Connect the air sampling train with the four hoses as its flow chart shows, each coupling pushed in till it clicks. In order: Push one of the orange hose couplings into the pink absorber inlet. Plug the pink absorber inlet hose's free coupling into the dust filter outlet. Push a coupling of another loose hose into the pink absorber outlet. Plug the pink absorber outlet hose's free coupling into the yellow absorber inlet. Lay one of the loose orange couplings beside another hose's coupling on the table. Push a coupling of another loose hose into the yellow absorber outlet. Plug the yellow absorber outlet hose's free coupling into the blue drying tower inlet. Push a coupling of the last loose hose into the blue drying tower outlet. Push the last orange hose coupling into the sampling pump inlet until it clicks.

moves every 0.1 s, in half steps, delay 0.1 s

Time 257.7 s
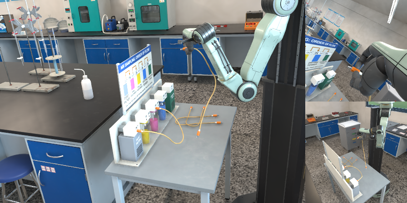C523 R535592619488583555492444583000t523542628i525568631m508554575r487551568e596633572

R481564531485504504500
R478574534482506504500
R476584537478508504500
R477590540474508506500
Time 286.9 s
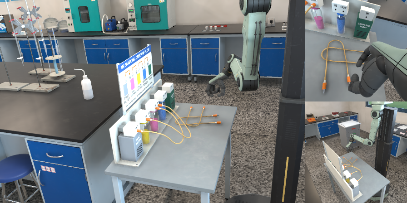C523 R586691691494593463418516555014t522533629i523579631m508553589r487548579e614639614

R481524568519484501500
R477530577523482502500
R477534581526482501500
R477540581527482500500
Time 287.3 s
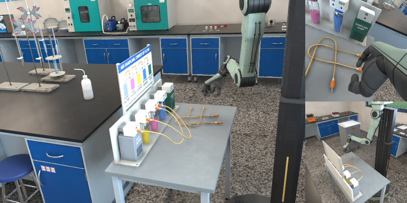C523 R582697706497597476412508546014t522533629i523579631m508553589r487548579e613636625

R476548579526482501500
R482552560522486501500
R488554541516492499500
R492550521510496500500
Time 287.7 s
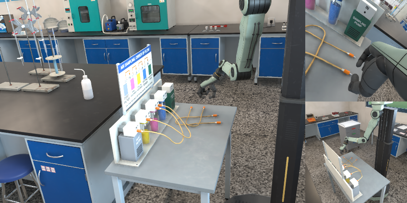C523 R577708723498600492406501535014t522533629i523579631m508553589r487548579e612632638

R498540506
R500522500
R500506500
R500500500
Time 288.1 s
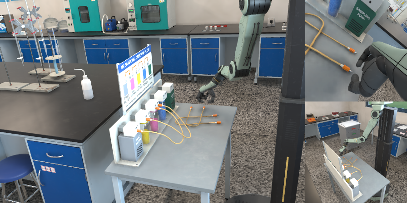C523 R576716726499600496406500533014t522533629i523579631m508553589r487548579e611630643

hold
R498502496
R483516478497498500500
R471530465493494503500
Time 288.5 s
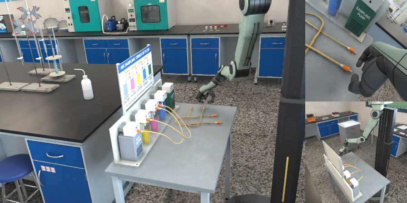C523 R576717726499600496406500533014t522533629i523579631m508553589r487548579e611630643

R480534473
R493528490t500501500i500498500
R498518499i500498499
R500508503t501505498i501495498m500500498r500500498
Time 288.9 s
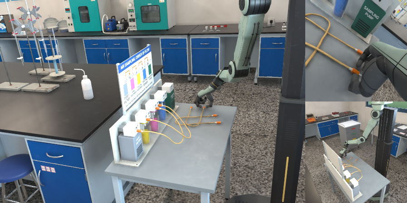C523 R572723721498600493405500530013t522533629i523579631m508553589r487548579e610630643

Rt500501500i500499500m499500500r500500501
R500502500t500503499i500497499m500500499r500500499
Rt500499501i500500501m500500501r500500501
Rt500502501i500497501m500500501
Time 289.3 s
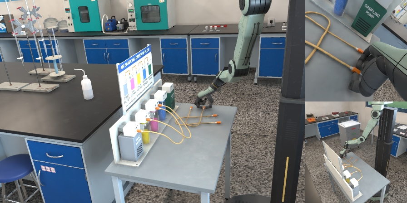C523 R572725721498600493405500530009t522536628i524576630m508553588r487548579e610629644

Rt500503501i501496501
Rt500504500i501495500
Rt500503500i501495500
Rt500503500i500495500
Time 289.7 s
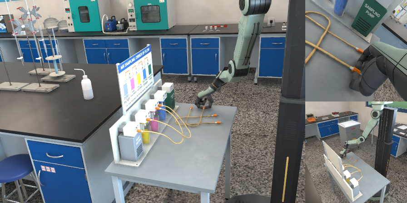C523 R572725721498600493405500530004t523539629i525571631m508553589r487548580e610629644

Rt500502498i500496498
Rt501511493i502489493m500500497r500501497
Rt502520488i504482488m500500496r500500496
Rt503521488i504481487m500500496
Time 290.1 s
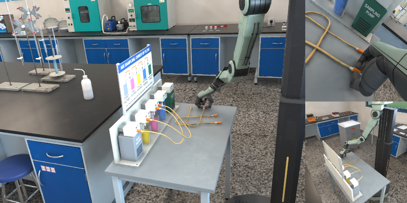C523 R572725721498600493405500531001t522541628i524568630m508553588r487548579e610629644

Rt503522489i505479487m500500496r500500497
Rm500500496r500500497
Rm500500496r500500497
Ri505478485m500500496r500501497
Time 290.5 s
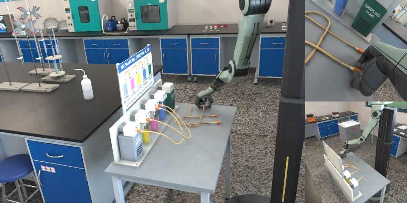C523 R572725721498600493405500531000t522542628i524569631m508553583r487549574e610629644

Rm500500496r500501497
hold
Rm500501497r500501497
R501498498
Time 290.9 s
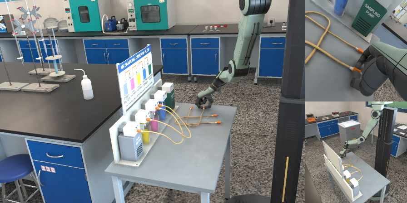C523 R572725721498600493405500531000t522542628i524568631m508553578r487549570e610629644

R501488498500502500500
R503478495500504500500r500502499
R512474486500508500500
R521476473500514500500
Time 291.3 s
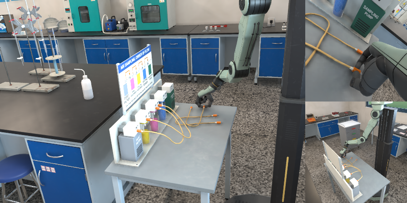C523 R572722721498600493405500532000t522542628i524568631m508554576r487551568e610631641

R531476460500522500500
R536478452500528500500
R538484446500532500500
R539490442500534500500
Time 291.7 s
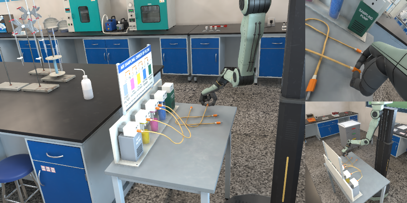C523 R579717713496600494412500547000t522542628i524568631m508554576r487552567e612637624

R537494441497534500500
R536496439498534499500
R532500437500534500500
R531504436500534500500
